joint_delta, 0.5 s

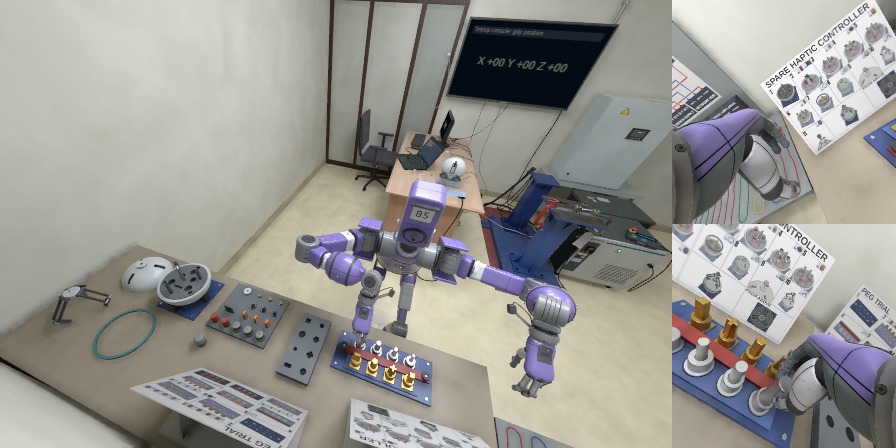R joints 145 46 -94 129 69 -85 84, 493 -99 106, 0 1 -100, 100 0 0, 17, tips 15 31 124, 24 63 125, 6 63 125, -10 43 56. L joints 150 72 -78 100 86 -90 28, 530 354 243, 0 0 -100, -100 0 0, 50, tips 15 -14 124, 24 -80 125, 6 -79 125, -10 -40 66. Torso joints 255. Base. Camera 961 -102 1000, -75 -21 -63, -31 95 6

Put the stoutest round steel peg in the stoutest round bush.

R466499483511454508524487t500499500i500501500m500501500r500500500 L500500500500500500500501t500500500m500499500r500500500 B500500500
